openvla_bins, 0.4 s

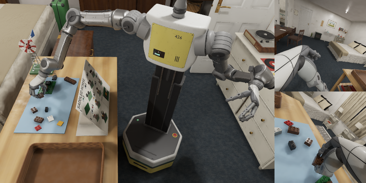R -658 21 1319, -11 69 71, -76 40 -51, 26, tips 15 29 134, 25 71 135, 7 70 135, -11 44 68. L 474 79 949, -82 52 25, -20 -67 71, 104, tips 9 10 133, 25 -112 135, 6 -113 135, -11 -113 131. Camera 1066, 7 -69 -72

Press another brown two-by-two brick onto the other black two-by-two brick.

129 72 144 110 140 199 26 128 128 128 128 127 128 128 128 128 128 128 124 129 127 129 128 128 128 255 128 128 128 128 128 128 128 128 128 128 128 128
